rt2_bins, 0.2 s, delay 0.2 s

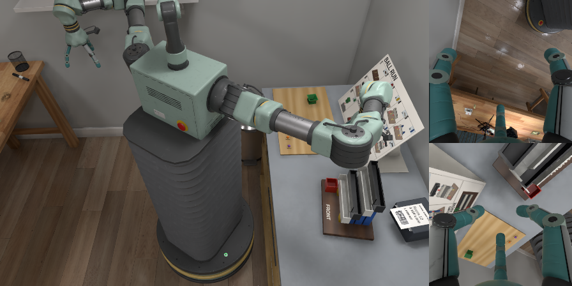R 281 -557 202, 1 0 -100, -65 76 -1, 60, tips 0 -38 147, 33 19 147, -33 19 147. L 49 607 280, 0 0 -100, 0 -100 0, 142, tips 0 82 147, 71 -41 147, -71 -41 147. Base. Camera -608 -653 1170, 49 42 -77, 58 -81 -7

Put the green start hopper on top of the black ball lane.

0 154 152 116 128 129 139 146 128 128 128 128 128 128 128 128 128 128 128 128 128 128 128 0 128 128 128 128 128 128 128 128 128 128 128 128
